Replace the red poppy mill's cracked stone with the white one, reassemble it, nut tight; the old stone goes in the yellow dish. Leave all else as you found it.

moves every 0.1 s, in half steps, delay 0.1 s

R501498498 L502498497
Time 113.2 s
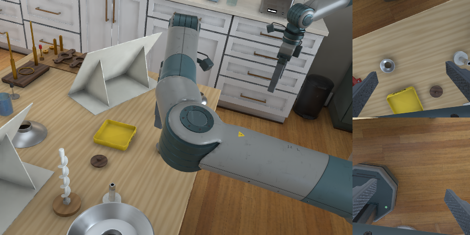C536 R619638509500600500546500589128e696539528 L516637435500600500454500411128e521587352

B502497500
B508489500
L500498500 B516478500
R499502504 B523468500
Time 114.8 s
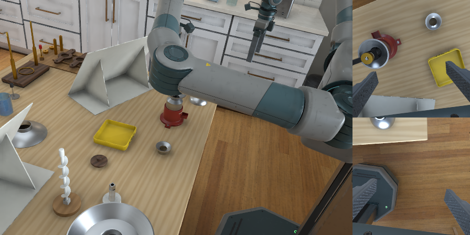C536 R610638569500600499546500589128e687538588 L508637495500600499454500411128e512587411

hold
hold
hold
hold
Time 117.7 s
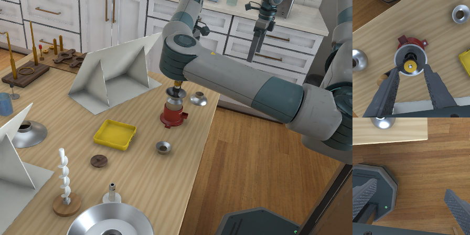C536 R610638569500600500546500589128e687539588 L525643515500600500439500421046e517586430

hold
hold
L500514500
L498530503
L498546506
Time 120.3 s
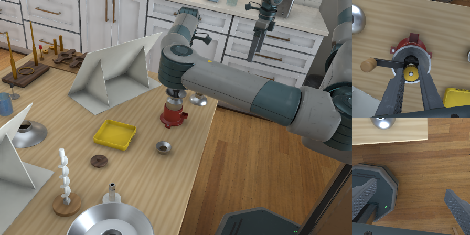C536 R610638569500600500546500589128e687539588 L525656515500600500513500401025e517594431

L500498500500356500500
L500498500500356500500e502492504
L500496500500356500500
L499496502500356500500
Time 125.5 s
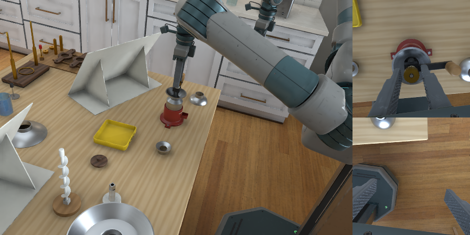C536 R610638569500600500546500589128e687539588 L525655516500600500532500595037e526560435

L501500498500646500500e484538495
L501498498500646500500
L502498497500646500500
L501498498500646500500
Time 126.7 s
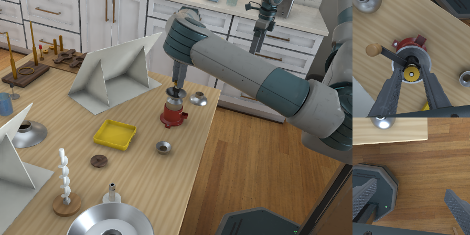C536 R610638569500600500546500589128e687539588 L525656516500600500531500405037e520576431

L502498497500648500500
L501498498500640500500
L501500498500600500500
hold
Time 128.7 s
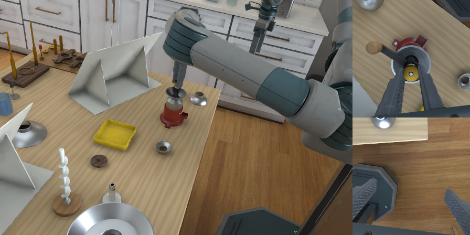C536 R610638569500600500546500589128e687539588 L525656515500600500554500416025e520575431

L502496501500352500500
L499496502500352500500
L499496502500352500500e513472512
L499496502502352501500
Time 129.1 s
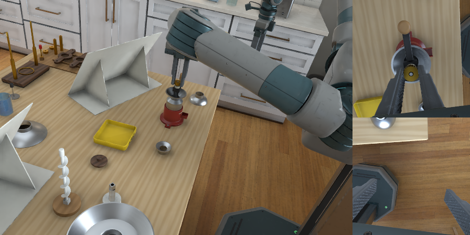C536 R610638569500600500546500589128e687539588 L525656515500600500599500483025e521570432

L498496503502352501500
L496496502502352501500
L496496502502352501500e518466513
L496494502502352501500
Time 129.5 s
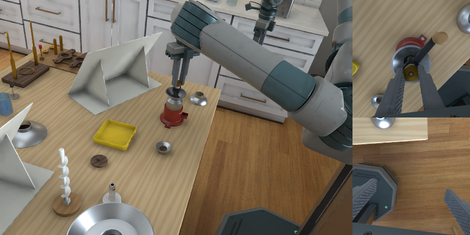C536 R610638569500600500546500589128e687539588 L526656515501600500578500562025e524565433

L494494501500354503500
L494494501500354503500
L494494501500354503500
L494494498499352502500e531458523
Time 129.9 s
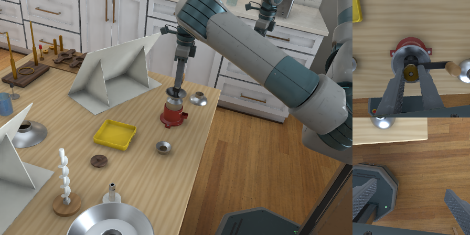C536 R610638569500600500546500589128e687539588 L526656515501600500507500600025e527559435

L494494498499352502500
L494494498499352502500
L495494496499352502500
L495494496499352502500
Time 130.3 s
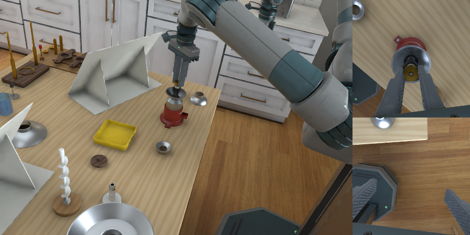C536 R610638569500600500546500589128e687538588 L526656516501600500430500572025e532552438

L495494496499378502500e540464530
L496494495499422502500
L496494495
hold
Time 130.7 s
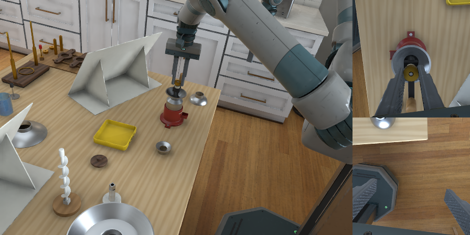C536 R610638569500600500546500589128e687539588 L525656516500600500400500509025e537546442

hold
hold
L496494495499502502512
L496494495499510502500
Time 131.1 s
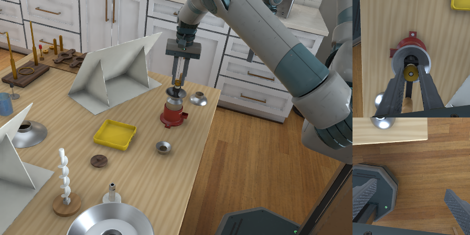C536 R610638569500600500546500589128e687539588 L525656516500600500400500503025e538545443

L498494496499548502500
L502498497500590500500
L501500498500624500500
L500500497500640500500
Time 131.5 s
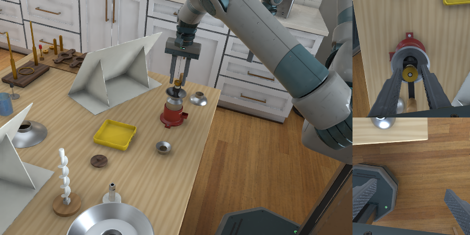C536 R610638569500600500546500589128e687539588 L525655516500600500403500524037e536547441

L500500497500646500500
L502498497500646500500
L502498497500646500500
L502498497500646500500
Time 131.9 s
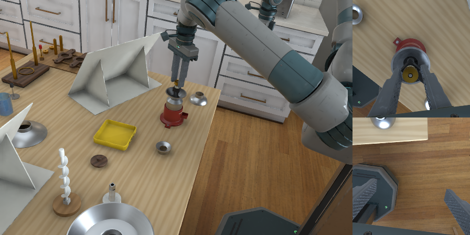C536 R610638569500600500546500589128e687539588 L525655516500600500451500587037e530554437

L500498497500646500500
L500498497502648501500e478538489
L500500497502648501500
L501498498500648500500
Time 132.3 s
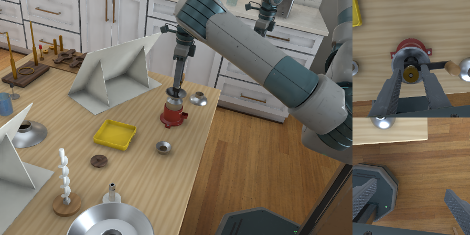C536 R610638569500600500546500589128e687539588 L525655516500600500531500595037e526561435

L502500497500646500500
L501498498500646500500
L500500497500646500500e486536495
L500498497500646500500
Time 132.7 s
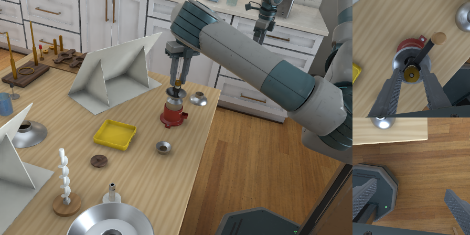C536 R610638569500600500546500589128e687539588 L525655516500600500592500540037e523566433

L502498497500646500500
L502498497500648500500
L502498497500648500500e491530498
L500498497500648500500
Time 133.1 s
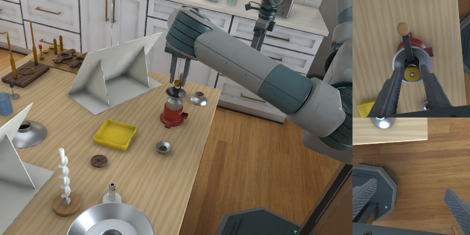C536 R610638569500600500546500589128e687539588 L525655516500600500591500459037e521571432

L500498497500646500500
L501500498500646500500
L502500497500646500500e496522505
L502500497500648500500
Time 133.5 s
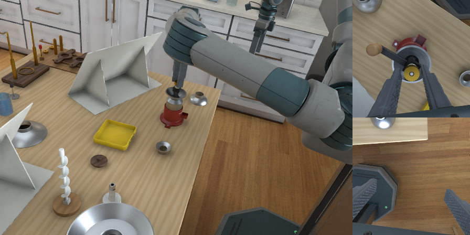C536 R610638569500600500546500589128e687539588 L525655516500600500530500405037e520576431

L502498497500648500500
L501498498500640500500
L500498497499600502500
L500498497499556502500
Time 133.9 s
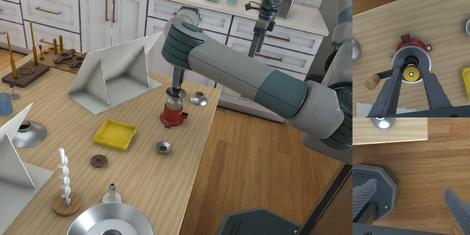C536 R610638569500600500546500589128e687539588 L525655516500600500450500413037e519579431

hold
L502498497500506500500
hold
hold
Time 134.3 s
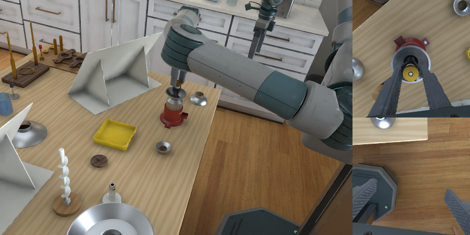C536 R610638569500600500546500589128e687539588 L525655516500600500430500428037e519580431

L500498497500498500463
L501498498500490500500
L501498498500452500500
L500498497500410500500e505484504
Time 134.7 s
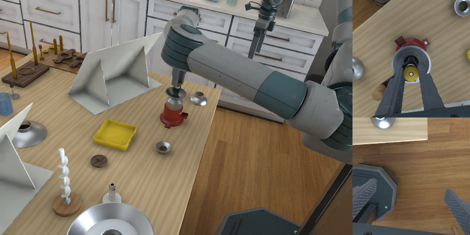C536 R610638569500600500546500589128e687539588 L525655516500600500433500426025e519580431

L500498497500376500500
L500498497500360500500
L500496497500354500500
L500496497500352500500
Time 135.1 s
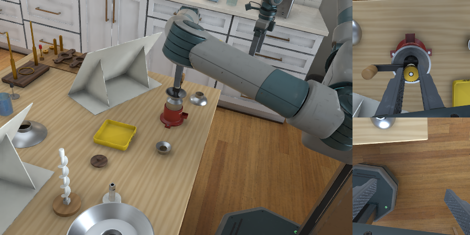C536 R610638569500600500546500589128e687539588 L525655516500600500494500400025e519577431

L500496500500352500500
L500496500500354500500e508478509
L500496500500354500500
L500496500500354500500
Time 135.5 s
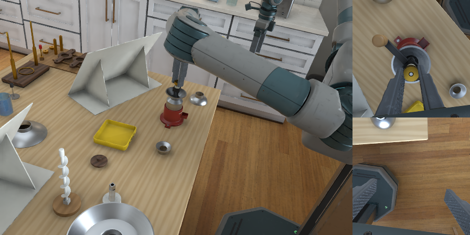C536 R610638569500600500546500589128e687539588 L525655515501600500570500429025e520574431

L499496502500352500500
L499496502500352500500e513470509
L497496500502352501500
L497496500502352501500
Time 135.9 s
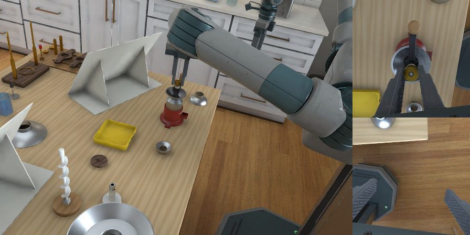C536 R610638569500600500546500589128e687539588 L525655515501600500600499504025e522570432

L496496502502352501500
L496496502500352503500
L496496502500352503500e521462515
L494496501500352503500
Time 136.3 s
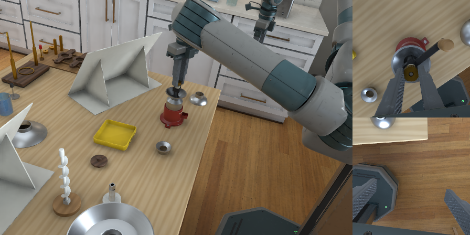C536 R610638569500600500546500589128e687539588 L526655515501600500564500577025e524565433

L494496501500354503500
L494496501499354502500
L494494498499354502500
L494494498499352502500e532458524
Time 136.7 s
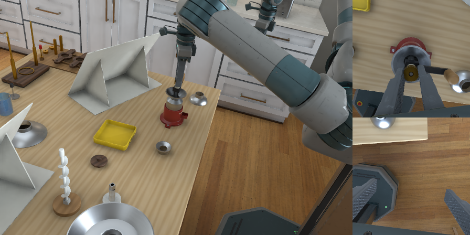C536 R610638569500600500546500589128e687539588 L526655516501600500486500599025e527558435

L494494498499352502500
L494494498499352502500
L495494496499352502500
L495494496499360502500e542460534
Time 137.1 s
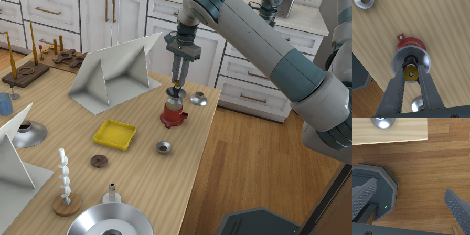C536 R610638569500600500546500589128e687539588 L526655516500600500417500555025e532551438

L495494496499398502500
hold
hold
hold
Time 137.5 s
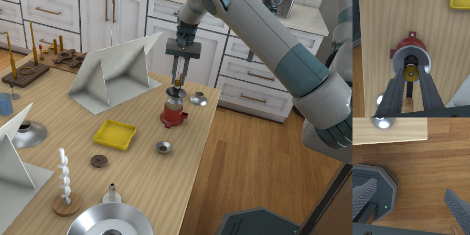C536 R610638569500600500546500589128e687539588 L525655516500600500400500505025e537546442

hold
hold
L495494496499502502512
L496494495499510502500
L500496497500548500500
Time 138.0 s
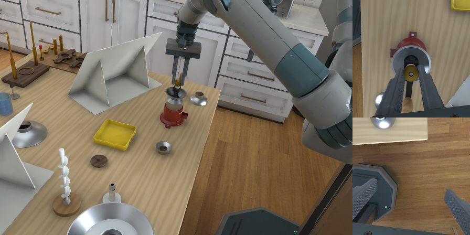C536 R610638569500600500546500589128e687538588 L525655516500600500400500503036e538545442

L502500497500590500500
L502500497500624500500
L500498497500640500500
L501498496500646500500
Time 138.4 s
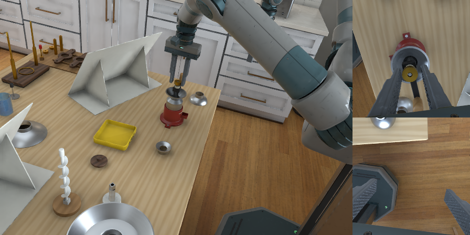C536 R610638569500600500546500589128e687539588 L525655516500600500409500542037e534548440

L501498498500646500500
L501500498502646501500
L501500498500646500500e476542489
L501500498500646500500
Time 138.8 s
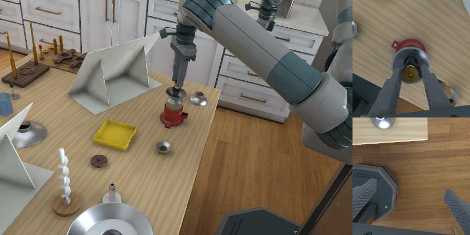C536 R610638569500600500546500589128e687539588 L525655516500600500470500595037e529556436

L502498497500648500500
L501498498500648500500
L500498497500648500500
L501500496500646500500e483538493
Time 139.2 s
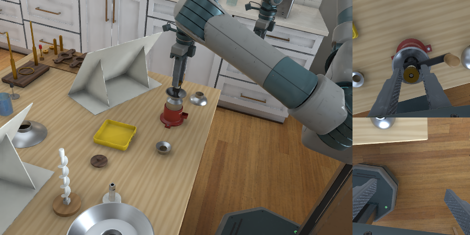C536 R610638569500600500546500589128e687539588 L525655516500600500551500586037e525562434

L502500497501646498500
L502500497501646498500
L501498498500648500500
L501498498500648500500e491530498
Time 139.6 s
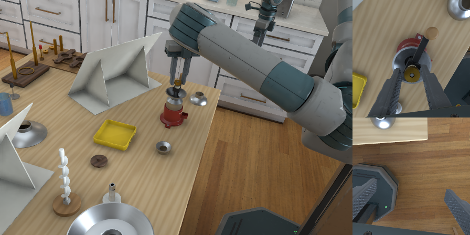C536 R610638569500600500546500589128e687539588 L525655516500600500598500520037e522568433

L500498497500646500500
L501500496500646500500
L501498496500646500500
L502498497500648500500
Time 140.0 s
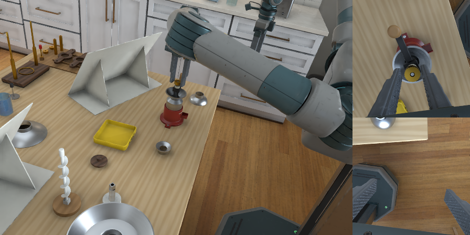C536 R610638569500600500546500589128e687539588 L525655516500600500586500449037e521572432

L501498498500648500500e496522502
L501498498500648500500
L500500497500646500500
L501500496500646500500
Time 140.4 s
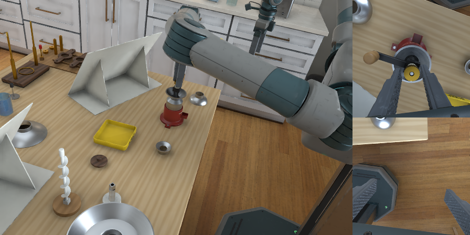C536 R610638569500600500546500589128e687539588 L525655516500600500510500400037e520576431

L501498498500638500500
L502498497500600500500
L501498498500556500500
hold
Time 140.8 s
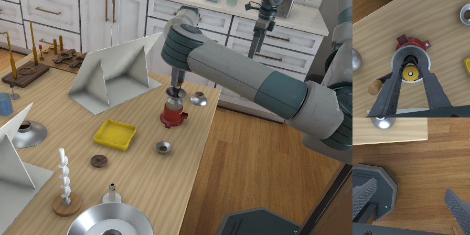C536 R610638569500600500546500589128e687539588 L525655516500600500438500422037e519580431

hold
hold
hold
L502498497500498500463
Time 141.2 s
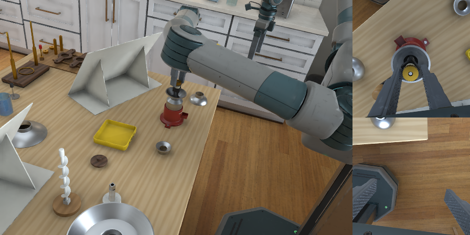C536 R610638569500600500546500589128e687539588 L525655516500600500431500428037e519580431

L502498497500490500500
L501498496500452500500e503488502
L501498496500410500500
L501498496500376500500
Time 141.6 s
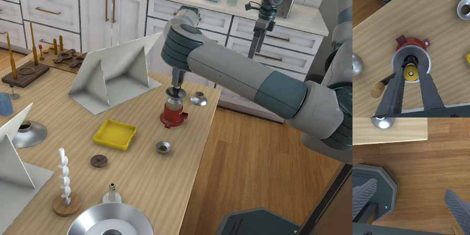C536 R610638569500600500546500589128e687539588 L525655516500600500441500419025e519580431

L502498497500360500500
L502498497500356500500
L501498498500354500500
L501498498500354500500e508478509
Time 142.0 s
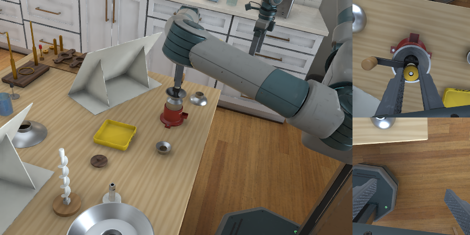C536 R610638569500600500546500589128e687539588 L525655515500600500515500401025e519577431

L503498500500352500500
L502498501500352500500
L502496501500352500500
L500496503500352500500e511474508
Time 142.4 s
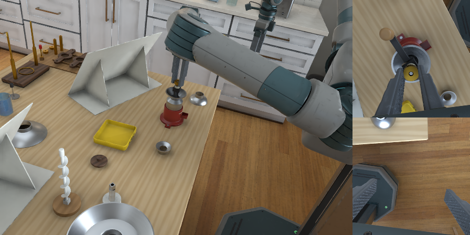C536 R610638569500600500546500589128e687539588 L525655515500600500583500445025e521573431

L499496502502352501500
L499496502502352501500
L498496503502354501500
L498496503502354501500e516466512
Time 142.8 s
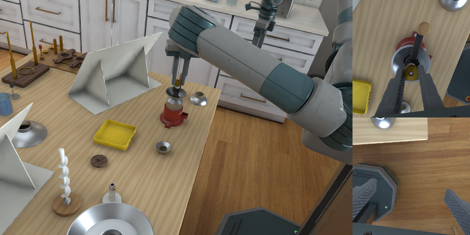C536 R610638569500600500546500589128e687539588 L526655515501600500597500525025e522568432

L496496502502352501500
L496496502500352503500
L494496501500352503500
L494496501500352503500
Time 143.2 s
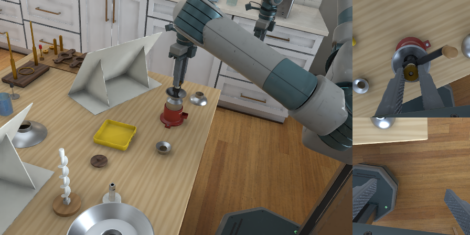C536 R610638569500600500546500589128e687539588 L526655515501600500555500583025e525563434

L494496501500352503500e527460520
L493496500499352502500
L493496500499354502500
L494496498499354502500
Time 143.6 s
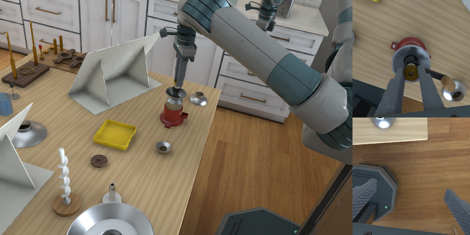C536 R610638569500600500546500589128e687539588 L526655516501600500465500594025e528556436

L494496498499352502500
L495496496499352502500
L495494496499360502500e544456535
L494494495499400502500
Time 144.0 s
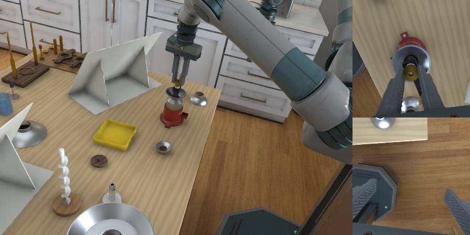C536 R610638569500600500546500589128e687539588 L526655516500600500407500537025e533550439

L496494495499444502500
hold
L496494495
hold
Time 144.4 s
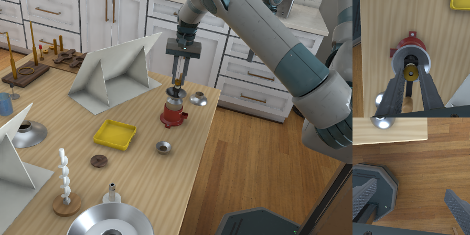C536 R610638569500600500546500589128e687538588 L525655516500600500400500504025e538545442

hold
L496494495499502502512
L496494495499510502500
L498496496500548500500
L502500497500592500500
